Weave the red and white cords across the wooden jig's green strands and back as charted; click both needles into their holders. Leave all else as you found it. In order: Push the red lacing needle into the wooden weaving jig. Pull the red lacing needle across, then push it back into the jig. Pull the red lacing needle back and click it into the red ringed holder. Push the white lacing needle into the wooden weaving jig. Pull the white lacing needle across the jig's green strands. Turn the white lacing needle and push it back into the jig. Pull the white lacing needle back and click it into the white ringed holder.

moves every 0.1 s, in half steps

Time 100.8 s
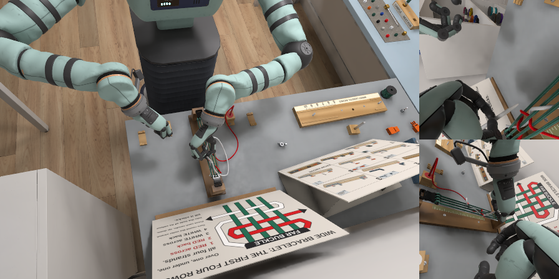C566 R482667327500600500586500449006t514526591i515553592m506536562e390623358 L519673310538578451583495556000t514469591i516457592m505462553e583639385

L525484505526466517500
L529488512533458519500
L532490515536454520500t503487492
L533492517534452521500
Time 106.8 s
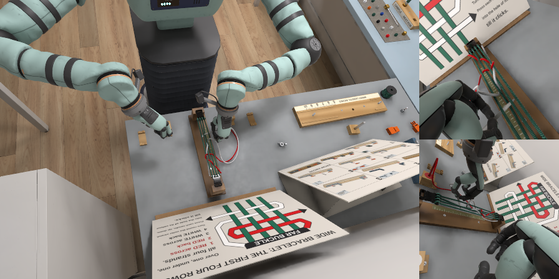C566 R482667327500600500586500449006t514526591i515553592m506536562e390623358 L525685337473593524469468589000t515468591i516457592m505462553e590639389

L508508504490500536500
L506506505490500536500
L503504503490500535500
L496504501492500534500
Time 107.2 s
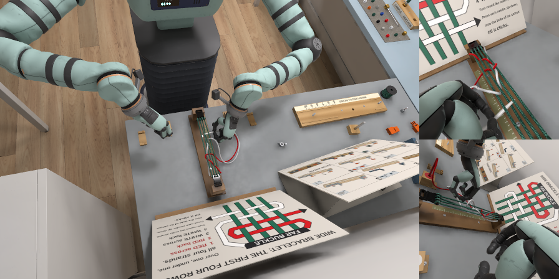C566 R482667327500600500586500449006t514526591i515553592m506536562e390623358 L525686337449584518478468592000t515468591i516457592m505462553e598648400

L492502500494500527500
L487492498499500503500
L482486497504500480500t501490495i502509494
L485488498505500482500t501497498i501503498
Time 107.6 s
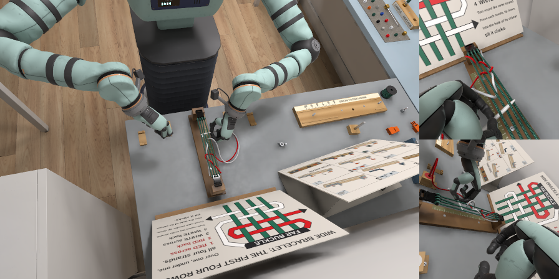C566 R482667327500600500586500449006t514526591i515553592m506536562e391623358 L522686336450585518477467592000t515468591i516457592m505462553e597649400

Lt500501500i500499500
Lt500502500
Lt500502500i499498500
Lt500503500i499497500
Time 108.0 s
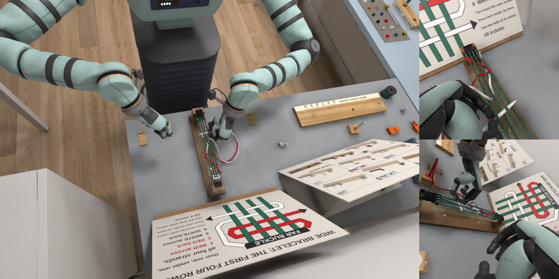C566 R482667328500600500586500449006t514526591i515553592m506536562e391623358 L522685337451585518477467592000t515470591i516456592m505462553e596648398

Lt500506500i499493500m500500501
L501496502t500506500i499491500m500500503
Lt500503500m500500504
Lm500500505
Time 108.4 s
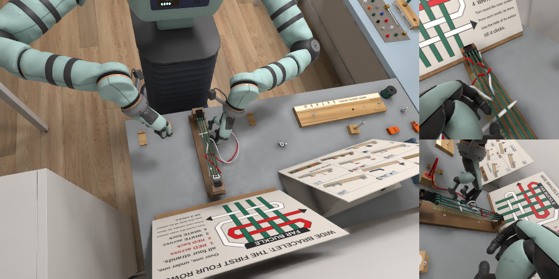C566 R482667327500600500586500449006t514526591i515553592m506536562e391623358 L522685336451585518477467592008t515475591i515447592m505462556e596648398

Lm500500505
Lt500499499m500500504
Lm500501504
Lm500500502
Lm500500501
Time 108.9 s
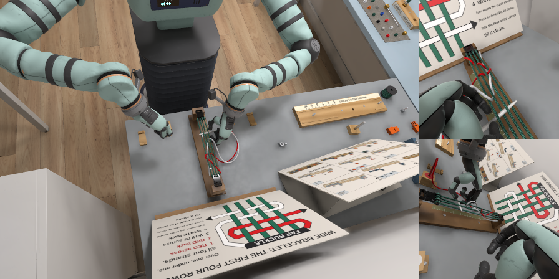C566 R482667327500600500586500449006t514526591i515553592m506536562e391623358 L522685336451585518477467592007t515475590i515446592m505463562e596648398

R501496502501498502500 L501498504499500498500m500500501
R503496503499486504500 L508500506501498491500
R505496503499472509500 L518502509504498486500
R507496502500456513500 L526504515507498477500
